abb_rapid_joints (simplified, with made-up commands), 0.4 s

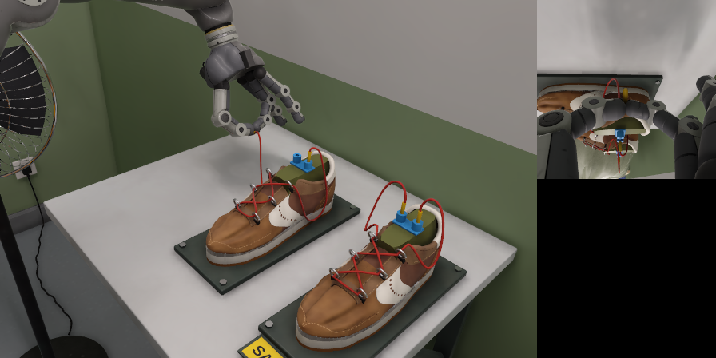R joints -12 56 -19 51 -40 97 -7, 761 -71 128, -9 -44 -89, 95 -32 6, 0, tips 0 -13 158, 30 96 176, 0 8 161, -30 94 176. Torso joints 684. Camera 36 -491 551, 74 40 -54, 48 -87 3
MoveAbsJ [-12.4,55.5,-19.0,51.2,-40.3,97.0,-7.0], v10, fine, tool0;
g_MoveTo 0.0;
Set_thumb [0.0,-12.9,158.2];
Set_index [30.3,96.1,176.0];
Set_middle [0.0,7.6,160.8];
Set_ring [-30.3,94.2,175.9];
Set_torso [683.6];

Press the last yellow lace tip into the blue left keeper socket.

MoveAbsJ [-24.5,50.8,-27.5,68.5,-56.4,86.6,-4.2], v200, fine, tool0;
Set_thumb [0.0,2.3,147.9];
Set_index [30.3,96.5,175.9];
Set_middle [0.0,-18.4,141.5];
Set_ring [-30.3,94.3,175.8];
